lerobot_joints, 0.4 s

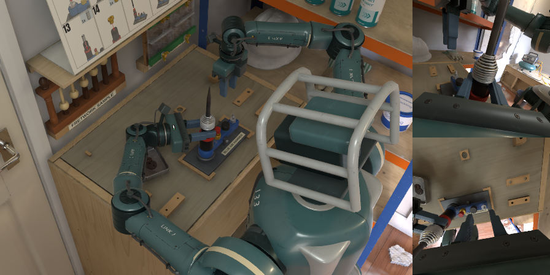R joints 115 59 -107 100 -76 93 38, 454 -310 1074, -1 0 -100, 2 -100 0, 36. L joints 79 -1 -103 50 -1 73 75, 422 -181 1030, -59 -80 -8, -81 59 0, 34. Torso joints 418. Base. Camera -122 599 2101, 38 -53 -76, -79 -61 4
{"right_j1.pos": 115.4, "right_j2.pos": 59.0, "right_j3.pos": -107.1, "right_j4.pos": 100.0, "right_j5.pos": -76.0, "right_j6.pos": 92.9, "right_j7.pos": 38.4, "right_grip.pos": 32, "left_j1.pos": 79.4, "left_j2.pos": -1.3, "left_j3.pos": -102.6, "left_j4.pos": 50.0, "left_j5.pos": -0.5, "left_j6.pos": 73.1, "left_j7.pos": 74.6, "left_grip.pos": 31, "t1.pos": 418.4, "forward.pos": 0.0, "left.pos": 0.0, "turn_left.pos": 0.0}

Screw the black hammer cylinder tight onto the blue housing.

{"right_j1.pos": 115.4, "right_j2.pos": 59.0, "right_j3.pos": -107.1, "right_j4.pos": 100.0, "right_j5.pos": -76.0, "right_j6.pos": 92.9, "right_j7.pos": 38.4, "right_grip.pos": 32, "left_j1.pos": 78.7, "left_j2.pos": 9.0, "left_j3.pos": -100.7, "left_j4.pos": 70.6, "left_j5.pos": 0.5, "left_j6.pos": 48.6, "left_j7.pos": 74.1, "left_grip.pos": 42, "t1.pos": 418.4, "forward.pos": 0.1, "left.pos": 0.2, "turn_left.pos": 0.0}
